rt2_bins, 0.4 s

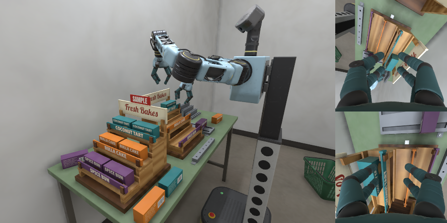R 447 35 248, 29 0 -96, -96 0 -29, 57, tips 18 -37 131, 19 36 131, -19 36 131, -19 -36 131. L 443 280 408, 9 -22 -97, 93 38 0, 28, tips 19 22 131, 19 -22 131, -19 -22 131, -19 22 131. Base. Camera -95 1050 532, 52 -80 -31, -84 -55 0

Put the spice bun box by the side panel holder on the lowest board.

0 89 76 87 128 143 128 124 128 128 128 128 128 128 128 128 128 128 128 128 128 128 128 128 128 128 193 128 128 128 128 128 128 128 128 128 128 128 128 128 128 128
